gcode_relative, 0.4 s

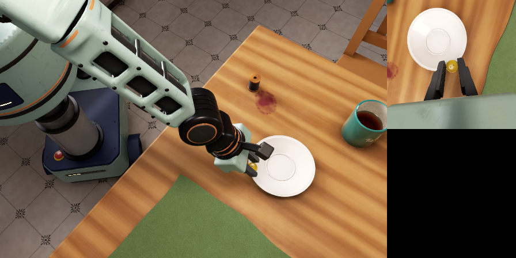R 415 622 51, 17 49 -86, 94 -33 0, 22. Camera 636 504 727, -45 -1 -89, 11 99 -7

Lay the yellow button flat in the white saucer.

G91 G1 X-9.8 Y44.7 Z-13.2 A0.0 B0.0 C-0.1 S0.0
